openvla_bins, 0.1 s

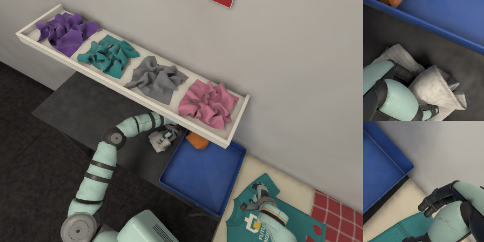R 297 304 809, -12 45 89, 46 -77 45, 43, tips 12 11 105, 17 67 105, 3 67 105. L -103 107 993, -67 72 18, -31 -5 -95, 10, tips 13 -29 104, 17 -51 105, 4 -52 104. Base. Camera 1776, 12 -45 -89

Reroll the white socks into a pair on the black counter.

127 128 128 128 128 128 136 128 128 128 128 128 128 128 128 128 127 128 128 128 128 128 0 128 128 128 128 128 128 128 128 128 128 128 128
